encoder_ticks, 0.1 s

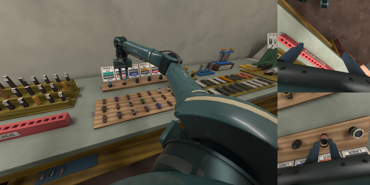R joints 99 50 -86 60 -90 102 -139, 553 -422 54, 0 0 -100, 51 86 0, 27. L joints 142 37 -117 91 130 -98 47, 427 196 207, 0 0 -100, 0 100 0, 110. Torso joints 334. Base. Head -48 35. Camera 89 -65 333, 55 -60 -57, -74 -67 0
3175,2620,1070,2735,1020,3210,463,27,3666,2472,722,3087,3523,934,2586,110,334,0,0,2048,1507,2447

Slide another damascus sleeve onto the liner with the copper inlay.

3170,2620,1070,2736,1020,3205,465,24,3665,2471,722,3087,3523,934,2586,110,334,0,0,2048,1508,2446
